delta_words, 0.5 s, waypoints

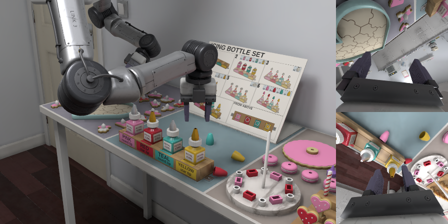R 83 403 964, 0 100 4, 100 0 -1, 46. L -163 431 1389, -53 64 -56, 14 -59 -80, 94. Base. Camera 570, 0 38 93, 100 0 0

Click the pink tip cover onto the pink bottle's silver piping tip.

R right 6 down 9 away 55 tipaway 3 ccw 59 tipleft 1 L right 0 tipaway 0 B500500500
